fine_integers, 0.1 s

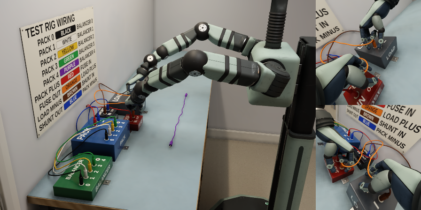R 644 -13 93, -16 39 -90, 90 43 3, 13, tips 13 21 104, 13 57 105, 5 36 59, -8 34 55. L 611 60 62, -16 -40 -90, -90 43 -3, 12, tips 12 -21 104, 13 -57 105, 5 -36 59, -8 -34 55. Base. Camera 268 1376 678, 17 -90 -40, -98 -19 1
64443,-1332,9336,-14700,-23376,-3600,1279,1268,2149,10438,1286,5734,10515,519,3644,5906,-820,3390,5478,61104,5985,6205,14626,-23397,3638,1239,1246,-2148,10427,1278,-5691,10534,533,-3604,5856,-843,-3415,5465,0,0,0

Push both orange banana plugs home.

64333,-1446,8260,-14686,-23177,-3445,1271,1286,2094,10433,1250,5746,10522,498,3711,6284,-819,3383,5561,60900,6170,4930,14598,-23158,3451,1231,1236,-2161,10427,1274,-5723,10533,462,-3698,6299,-843,-3314,5566,0,8,-2
